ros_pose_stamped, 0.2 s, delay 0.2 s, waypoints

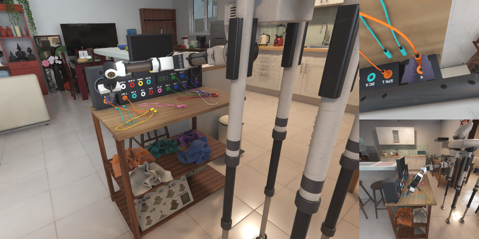R 832 385 873, 53 1 -85, -2 100 0, 13. Base. Camera -313 671 1209, 77 -51 -39, -57 -82 -5
pose: {position: {x: 0.8321, y: 0.3854, z: 0.8729}, orientation: {x: -0.010, y: 0.961, z: 0.003, w: 0.277}}
gripper: {position: 0.0126}
base: {forward: 0.0000, left: 0.0000, turn_left: 0.000}

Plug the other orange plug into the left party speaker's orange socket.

pose: {position: {x: 0.8588, y: 0.3888, z: 0.8549}, orientation: {x: -0.007, y: 0.961, z: 0.005, w: 0.277}}
gripper: {position: 0.0002}
base: {forward: -0.0003, left: -0.0004, turn_left: 0.000}
